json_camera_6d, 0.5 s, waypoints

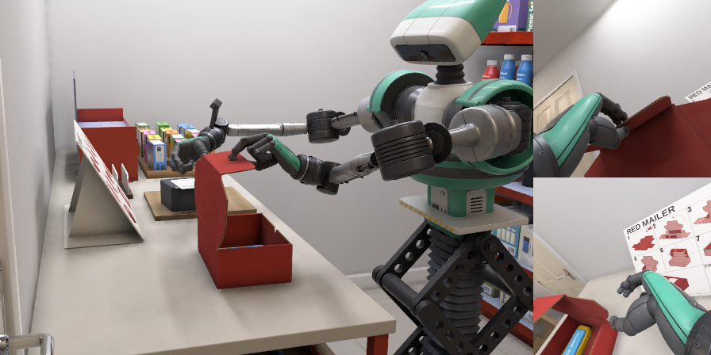R -193 -30 1574, 23 58 -78, -97 4 -26, 44, tips 15 17 125, 23 76 126, 7 77 126, -10 41 66, -22 39 59. L -68 -39 1344, -93 31 -18, 25 93 27, 0, tips 15 -41 123, 23 -53 125, 6 -53 125, -10 -42 56, -22 -41 51. Base. Camera 1379, 1 -98 -22
{"right": {"position": [-0.193, -0.030, 1.574], "rotation": [0.116, -0.816, -0.566, -0.966, 0.039, -0.255], "gripper": 0.044, "thumb": [0.015, 0.017, 0.125], "index": [0.023, 0.076, 0.126], "middle": [0.007, 0.077, 0.126], "ring": [-0.010, 0.041, 0.066], "little": [-0.022, 0.039, 0.059]}, "left": {"position": [-0.068, -0.039, 1.344], "rotation": [-0.249, -0.208, 0.946, 0.255, 0.928, 0.271], "gripper": 0.000, "thumb": [0.015, -0.041, 0.123], "index": [0.023, -0.053, 0.125], "middle": [0.006, -0.053, 0.125], "ring": [-0.010, -0.042, 0.056], "little": [-0.022, -0.041, 0.051]}, "base": [0.000, 0.000, 0.000]}

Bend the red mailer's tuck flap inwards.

{"right": {"position": [-0.193, -0.030, 1.575], "rotation": [0.115, -0.816, -0.566, -0.966, 0.041, -0.255], "gripper": 0.044, "thumb": [0.015, 0.017, 0.125], "index": [0.023, 0.076, 0.126], "middle": [0.007, 0.077, 0.126], "ring": [-0.010, 0.041, 0.066], "little": [-0.021, 0.039, 0.059]}, "left": {"position": [-0.080, 0.001, 1.351], "rotation": [-0.248, -0.206, 0.947, 0.024, 0.975, 0.219], "gripper": 0.000, "thumb": [0.019, -0.070, 0.108], "index": [0.019, -0.038, 0.118], "middle": [0.005, -0.037, 0.116], "ring": [-0.010, -0.043, 0.056], "little": [-0.021, -0.040, 0.052]}, "base": [0.000, 0.000, 0.000]}
